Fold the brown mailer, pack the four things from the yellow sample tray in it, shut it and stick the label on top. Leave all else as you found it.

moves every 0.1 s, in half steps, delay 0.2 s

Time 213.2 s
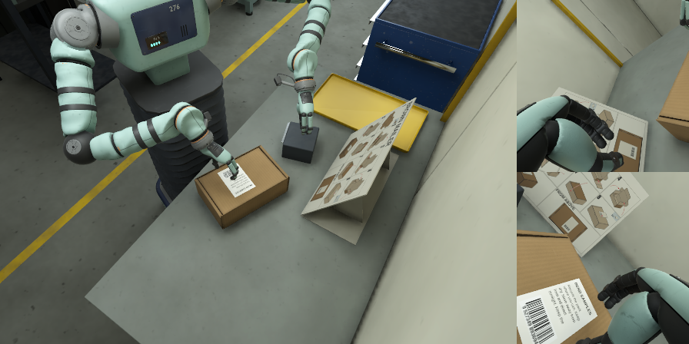C554 R474699392506600496584493446051t513508604i518571605m503571605e376667390 L538688427504597474485526595016t513475605i518447605m503447605e551632530

R427470429494496487500
R428470432494496487500
R428470432491498489500
R433472436491498489500
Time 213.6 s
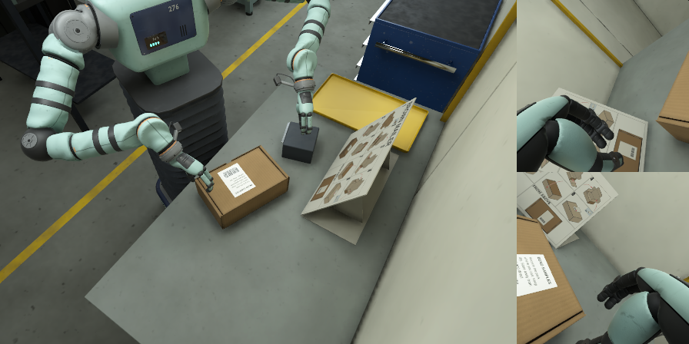C554 R456692374517598490584481449050t513508604i518571605m503571605e355657389 L538688427504597474485526595016t513475605i518447605m503447605e551632530

R456480460
R485492489499500497500
hold
R501498503
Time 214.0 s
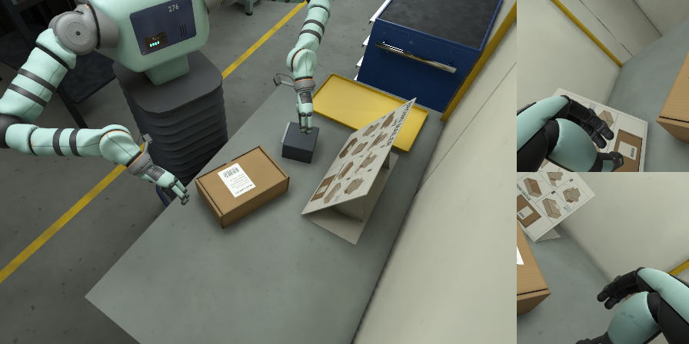C554 R447688365522597486583474451050t513508604i518571605m503571605e344650391 L538688427504597474485526595016t513475605i518447605m503447605e551632530

hold
hold
hold
hold
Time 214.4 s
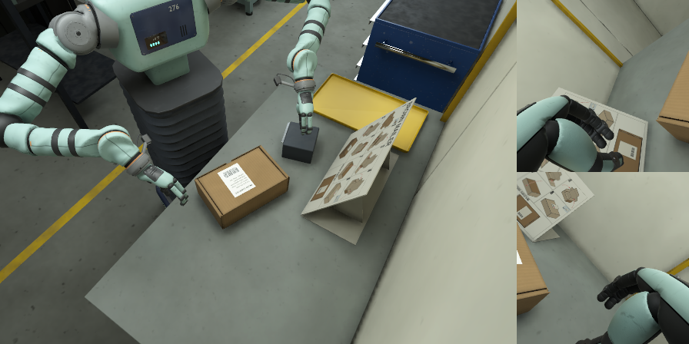C554 R447688365522597486583474451050t513508604i518571605m503571605e344650391 L538688427504597474485526595016t513475605i518447605m503447605e551632529

hold
hold
hold
hold
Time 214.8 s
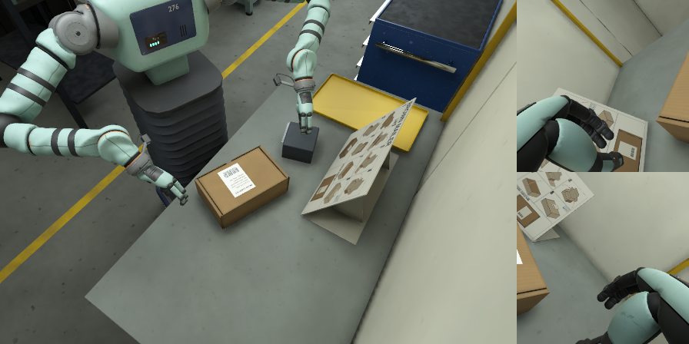C554 R447688365522597486583474451050t513508604i518571605m503571605e344650391 L538688427504597474485526595016t513475605i518447605m503447605e551632529

hold
hold
hold
hold
